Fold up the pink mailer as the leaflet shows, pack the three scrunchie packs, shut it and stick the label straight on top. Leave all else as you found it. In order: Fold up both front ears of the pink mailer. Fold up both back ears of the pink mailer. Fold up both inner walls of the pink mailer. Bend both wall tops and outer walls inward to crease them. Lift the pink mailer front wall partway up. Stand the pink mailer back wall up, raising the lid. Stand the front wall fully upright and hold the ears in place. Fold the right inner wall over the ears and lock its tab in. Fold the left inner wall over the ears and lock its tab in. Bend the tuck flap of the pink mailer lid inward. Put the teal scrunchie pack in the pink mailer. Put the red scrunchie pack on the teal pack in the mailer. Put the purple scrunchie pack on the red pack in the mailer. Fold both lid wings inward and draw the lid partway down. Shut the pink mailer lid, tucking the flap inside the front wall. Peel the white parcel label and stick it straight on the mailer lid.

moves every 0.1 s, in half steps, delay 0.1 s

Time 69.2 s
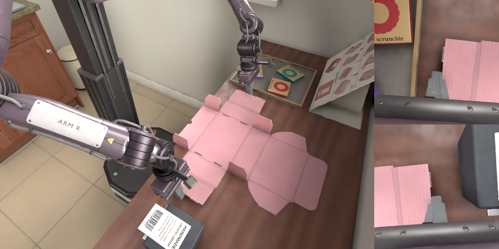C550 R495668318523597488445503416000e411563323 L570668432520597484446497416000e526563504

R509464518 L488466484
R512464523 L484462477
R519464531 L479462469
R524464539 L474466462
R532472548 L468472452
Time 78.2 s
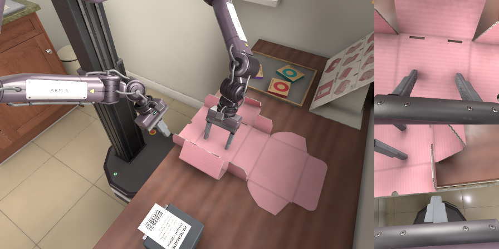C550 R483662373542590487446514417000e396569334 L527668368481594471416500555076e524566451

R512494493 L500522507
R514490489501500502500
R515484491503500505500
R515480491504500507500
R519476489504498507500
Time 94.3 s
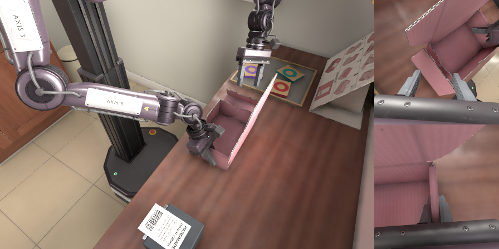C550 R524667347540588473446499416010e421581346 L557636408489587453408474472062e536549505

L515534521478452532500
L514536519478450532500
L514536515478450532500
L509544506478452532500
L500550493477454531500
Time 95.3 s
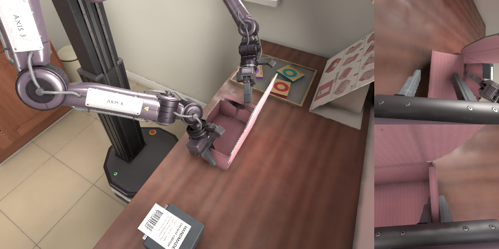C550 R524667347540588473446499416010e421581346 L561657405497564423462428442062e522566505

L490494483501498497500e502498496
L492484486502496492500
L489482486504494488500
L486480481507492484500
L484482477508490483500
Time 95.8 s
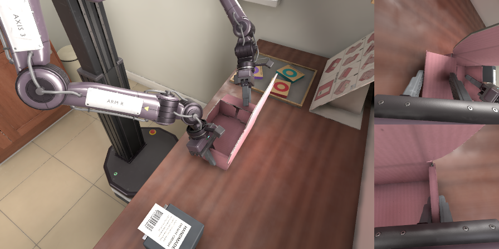C550 R524667347540588473446499416010e421581346 L558653400506566425459433438050e520566506

L483484475510494485500
L483486473513498487500
L482490471516500488500
L481492469518500487500
L484500474523500484500
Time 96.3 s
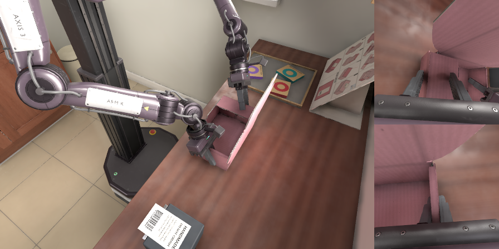C550 R524667347540588473445499416010e421581346 L554651393518574435453449428051e520568504

L490506483527500483500
L495512491529500482500
L496516498530500480500
L497518499530500480500
L497520499527500483500
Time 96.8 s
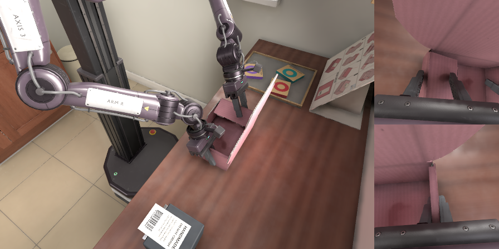C550 R524667347540588473445499416010e421581347 L552653390531584455447476419050e521570497

L498524501526500484500e508506455
L498524501526500484487
L500524504519500489500
L501522506507500496474
L505520511
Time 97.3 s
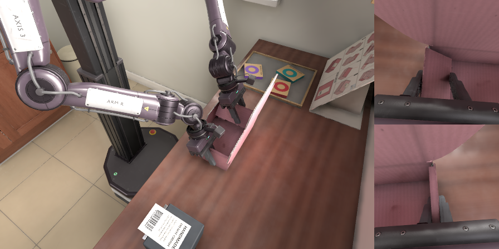C550 R524667347540588473445499416010e421581347 L553660390542587473446501416048e522573486

L505520511498500501466
L505520511
L502520511500502500490
L500520507502500499491
hold
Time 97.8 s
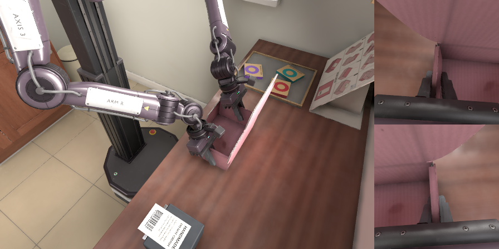C550 R524667347540588473445499416010e421581347 L554663393543586473445500416017e522572487

L499512505501500502500
hold
L497508502
L497508502501500502495
hold
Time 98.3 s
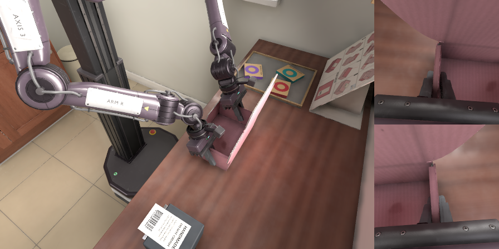C550 R524667347540588473445499416010e421581347 L555664393542586473446500416012e522572487

hold
L496520500
L496536500502500499497
L496544500503500501497
L495540499
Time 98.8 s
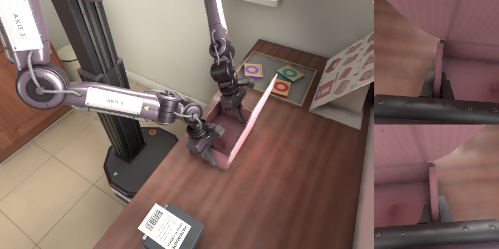C550 R524667347540588473445499416010e421581347 L555666394543586473446500416010e521573486

L495546499
L496550500
L496548500
R503502498500500500500 L503502498500500500500
L503502498500500500500
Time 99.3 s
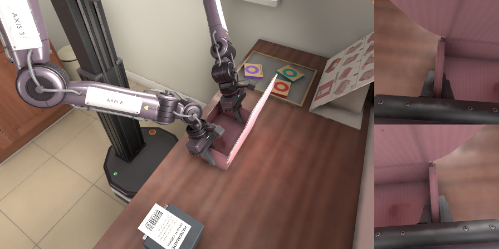C550 R524667347539588473445499417010e422581347 L555667394540588474446500416010e520574484

hold
L499502498
hold
R497502502499500498536
hold
hold
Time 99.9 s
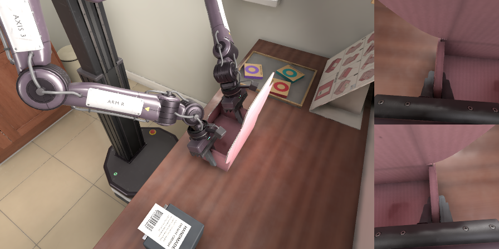C550 R524667346539588474445500417010e422581347 L555667393539589475445500416010e520574484

hold
hold
R497504502
hold
hold
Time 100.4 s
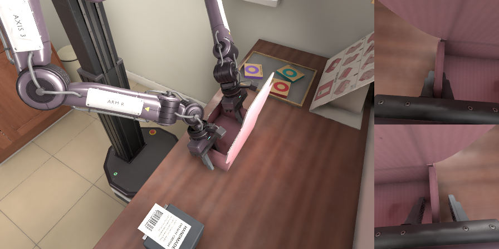C550 R524667346539588474445500417046e421581347 L555667393539589475445500416010e520574484

R495496503
R488452507
R483402510498496497500
R477384505497486495500
R471390499495474491500e439472462
R468400489494458487500e430456451
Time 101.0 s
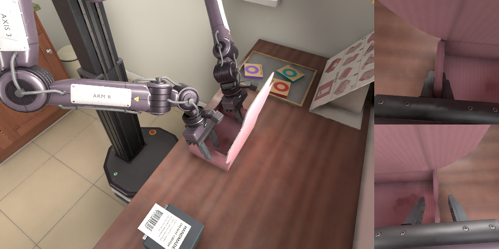C550 R521650348542587475449500414046e412579343 L555667393539588475445500416010e520574484

R465408484492444484500
R464412482491438482500
R466414486493436481500
R485416490493434481500
R506418494491434482500
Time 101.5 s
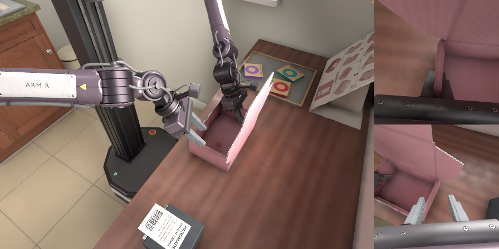C550 R511623344564577500504497400046e391556324 L555667393539588475445500416010e520574484

R532420495491436482500
R549424496491436482500
R558428495493436481500
R557436498493436481500
R561462500491436482500
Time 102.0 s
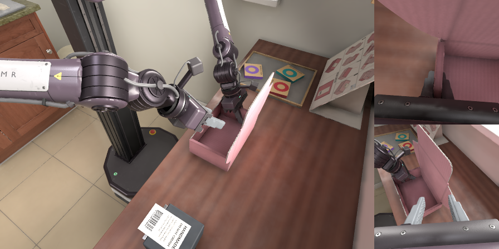C550 R520604342567567532555485418046e399552318 L555667393539589475445500416010e520574484

R564490505492440484490
R555514521495464489500
R539528533498490497470
R523530530
R518522522500502500460
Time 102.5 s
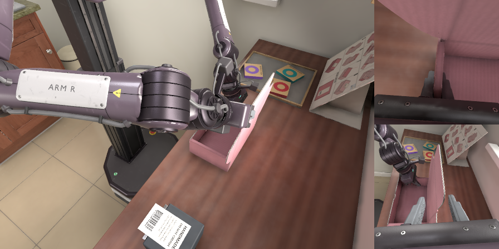C550 R536602345556562555581473447046e422555317 L555667393539589475445500416010e520574484

R514516515500500500463
R508510509
R496506509
R488504512498502497500
R488506512486502478500
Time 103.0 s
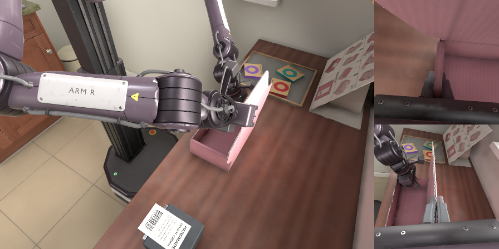C550 R538606349556562555581474448003e426557319 L556667393539589475446501416010e520574484

R494510509472502458500
R494512509465502446500
R494516509463502443500
R495518508460502442500
R497520507461502444500
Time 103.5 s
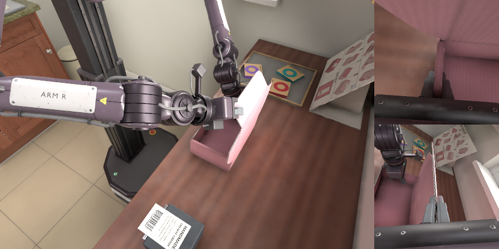C550 R535609351580545540559429461002e405561323 L556667393540589476446501416010e520574484

R499522505463502443500
R500524504463502443500
R502524503462504446500
R504524502462504446500
R507524500464504445500
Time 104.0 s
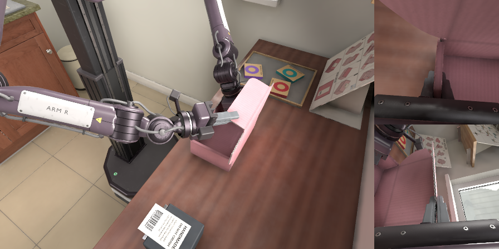C550 R535613351594512531516402489002e401568331 L556667393540588475446501416010e520574484

R509522499466504448500
R505514501479504469500
R502504503494502494500
R497494507512502520500
R492488510525502537500
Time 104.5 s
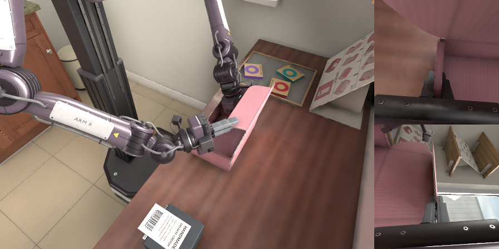C550 R536617351594485531481403512002e409575338 L556667393540588475446501416010e520574484

R493490511517502527500
R496498509506500510500
R500502504
hold
R500500504502500503538
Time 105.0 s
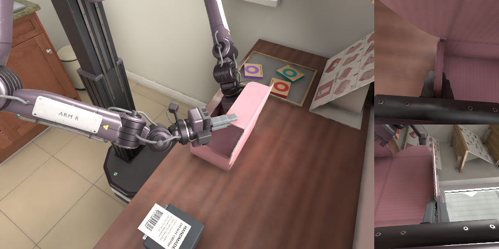C550 R534615351596499529499400501002e403572335 L556667393540588475446501416010e520574484

R496494509512500520500
R491486512525500537500e480470470
R488486514529500543500
R488488512527500540500
R495488503516500523500
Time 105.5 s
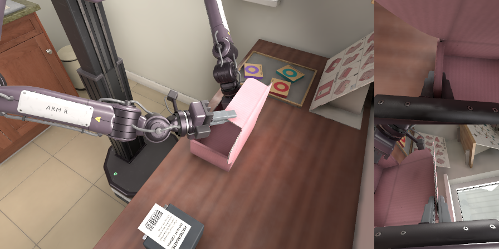C550 R533614353594517530522403486013e399566330 L556667393540588475446501416010e520574484

R492490498 L498504501498500497521
R457486484504502502500
R424478467509506506500
R424472455519514512500
R439474450529524520500 L497500502
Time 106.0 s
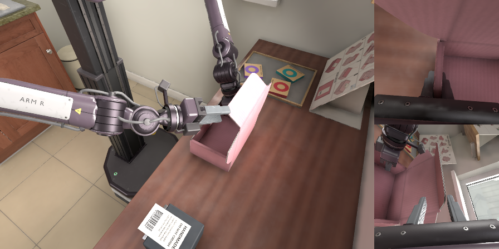C550 R523610349592526530534409475040e391557325 L555667393540588475446501416015e520574484

R453476446536530525500 L491486505
R459478445540534527500 L487464510
R461478447542534531500 L485430514
R464478452544534530500 L479408520e509480549
R479486459544536530500 L482404532499504498500e507476554
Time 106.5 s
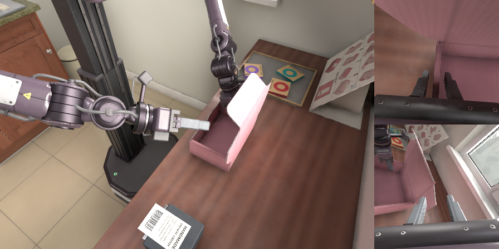C550 R509603332589543514540438433040e380533318 L552656395541588474446500416031e521571493

R502498468542536531525 L492414545500506500540e501476560
R532508483542536531500 L514430562500510500540e504466568
R556518496544536530500 L535446577499516498540e509450576
R568522503544536530500 L554462584497516499540e511440575
R565520507539532530500 L566474586497516499540e510436566
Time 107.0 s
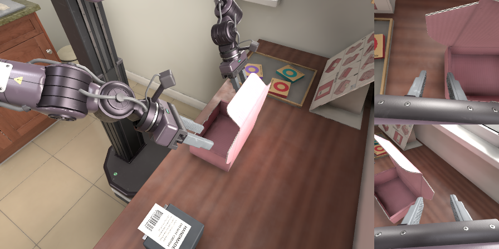C550 R514604326579561507525478406060e385542319 L554637408539587470439501421047e522563509

R538512509523518519500 L575482581499516498540
L580488578499514498536
R494500501 L579488576499512498500
R493498500500500500500 L579490576499512498500
L581490575499512498500
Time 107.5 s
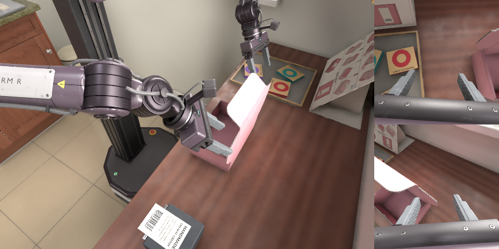C550 R523607327571570508512499401065e398554320 L577632432535586463428500431099e524545525

L584492576499512498500
L585492575499510498500
L584492576499510498500
L580492573499512498500
L580490573499512498500
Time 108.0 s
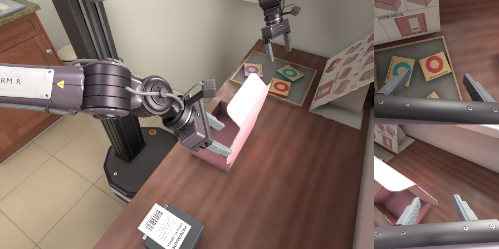C550 R523607327571570508512499401065e398554320 L599631452532585459421500439107e525540526

L580490573499512498500
L575492569499512498500
L544494541
hold
hold
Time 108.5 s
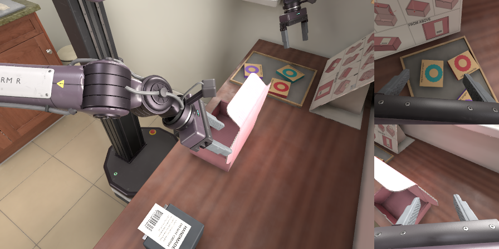C550 R523607327571570508512499401065e398554320 L619629469528584454415500447107e531541519

hold
hold
hold
L500500500
L498498501
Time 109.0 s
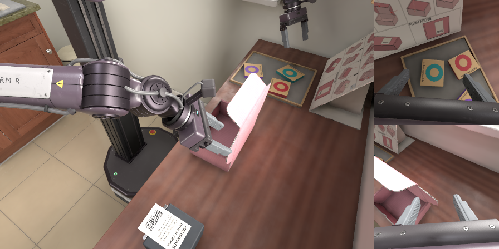C550 R523607327571570508512499401065e398554320 L619629469529585455415501447107e531541519

hold
hold
hold
R497502499 L497502499
R497516499e505516497 L497514499e506512494
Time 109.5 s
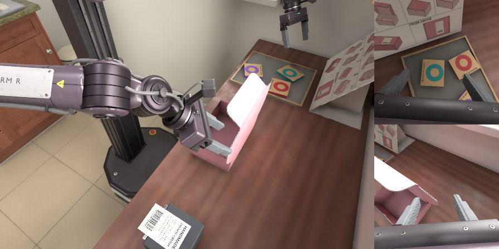C550 R523607327571570508512499401065e398554320 L619629469529585455415501447107e531541519

R497532499e503534498 L497530499e507530496
R497542499e504544500 L498544501e503544493
R497550499e504546502 L496550500e504548491
R497546499e504546502 L496546500e504546491
R497538502e503542501 L496536500e503542493
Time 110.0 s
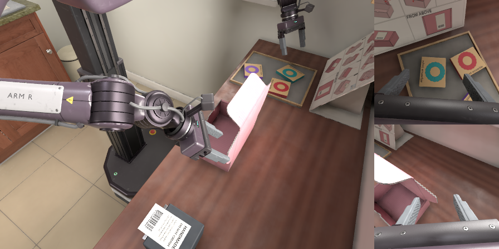C550 R523617327571570508512499401065e398563320 L619639469529585455415501447107e532549518

R497534499e504540500 L497532499e504540495
R497534499e504540500 L496532500e504538495
R497524499e503536498 L497524499e502534499
R497510499e503524498 L497510499e502520499
Re504508500
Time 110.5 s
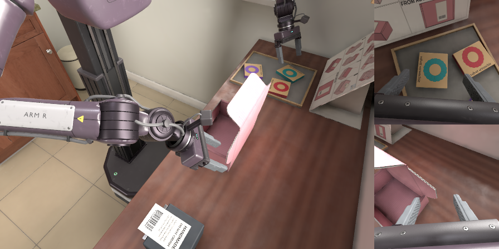C550 R523627327571570508512499401065e398573320 L619649469529585455415501447107e532560519

hold
L496500500
hold
L497502499
L504518495501498502500
